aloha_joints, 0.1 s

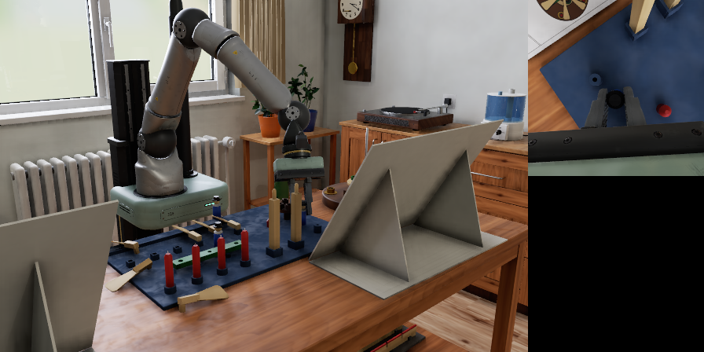R joints -2 28 14 105 -40 37 74, 606 69 53, 36 -20 -91, -50 -87 0, 20. Torso joints 435. Base. Camera 1387 -678 431, -75 61 -26, 63 77 -1
[-0.033, 0.480, 0.251, 1.827, -0.702, 0.648, 1.289, 0.18, 0.435, 0.000, 0.000, 0.000]

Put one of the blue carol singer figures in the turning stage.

[-0.080, 0.460, 0.262, 1.821, -0.690, 0.689, 1.316, 0.00, 0.435, 0.000, 0.000, 0.000]
